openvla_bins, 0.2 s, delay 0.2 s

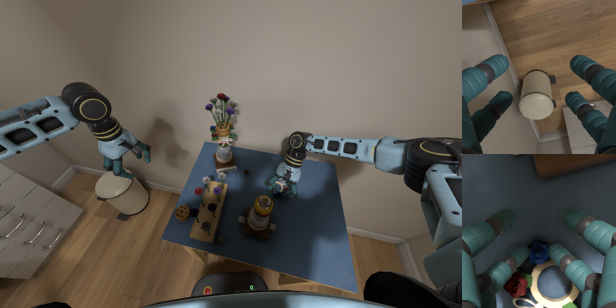R 184 156 653, -25 90 36, -88 -37 30, 36, tips 19 -26 131, 19 26 131, -19 16 133, -19 -18 133. L -297 34 521, 0 63 78, -48 68 -55, 50, tips 19 33 130, 19 -33 131, -19 -33 131, -19 33 131. Base. Camera 648, 0 -63 -78

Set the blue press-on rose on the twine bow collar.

128 128 128 128 128 128 96 128 125 128 128 131 128 128 137 130 128 118 130 128 128 128 128 128 128 114 128 128 128 128 128 128 128 128 128 128 128 128 128 128 128
